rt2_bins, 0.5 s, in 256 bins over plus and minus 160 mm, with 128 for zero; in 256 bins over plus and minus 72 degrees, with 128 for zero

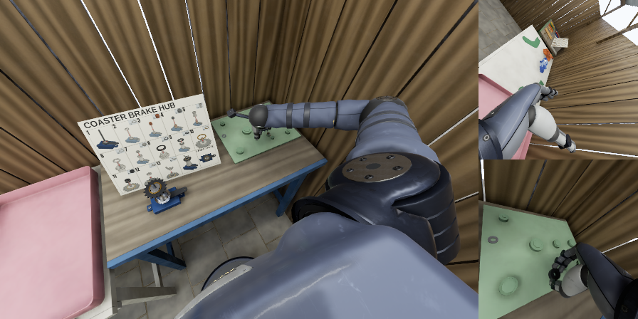R 496 -430 945, 0 -1 -100, 61 -79 1, 17, tips 15 29 124, 24 61 125, 6 61 125, -10 42 56, -22 42 51. L 476 443 1339, 100 1 7, -2 -92 40, 96, tips 15 12 123, 21 -106 124, 4 -106 125, -13 -107 122, -28 -104 102. Base. Head -36 55. Camera 108 -43 1518, 47 -34 -82, -59 -80 0

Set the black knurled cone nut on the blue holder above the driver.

0 121 207 143 128 128 164 249 128 128 128 128 128 128 128 128 128 128 128 128 128 128 128 128 128 128 128 128 128 0 128 128 128 128 128 128 128 128 128 128 128 128 128 128 128 128 128 128 128 128
